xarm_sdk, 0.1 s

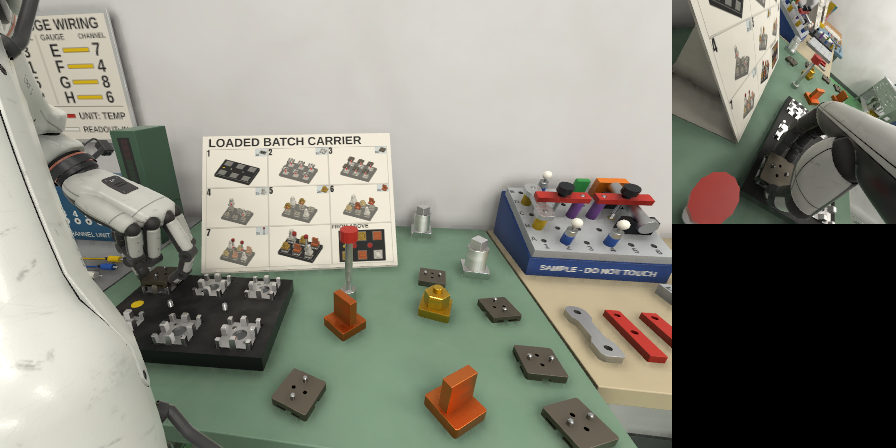R 460 273 881, 0 0 -100, 5 -100 0, 46, tips 21 31 177, 34 99 178, 9 99 178, -14 60 80, -31 59 72. Base. Camera 18 -115 1180, 91 13 -40, 14 -99 -1
arm.set_servo_cartesian([460.0, 272.7, 881.3, 180.0, -0.1, 2.7])
arm.set_gripper_position(288)
arm.move_thumb(21.1, 31.2, 176.8)
arm.move_index(33.7, 98.7, 178.3)
arm.move_middle(8.8, 98.8, 177.6)
arm.move_ring(-14.0, 60.4, 79.7)
arm.move_little(-31.1, 59.3, 72.2)
base.move(0.0, 0.0, 0.0)

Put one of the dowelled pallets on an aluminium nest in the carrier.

arm.set_servo_cartesian([460.5, 272.2, 883.4, 179.9, -0.1, 2.7])
arm.set_gripper_position(298)
arm.move_thumb(21.2, 30.5, 176.8)
arm.move_index(33.7, 99.3, 178.4)
arm.move_middle(8.7, 99.4, 177.6)
arm.move_ring(-14.2, 60.7, 79.3)
arm.move_little(-30.6, 59.3, 72.3)
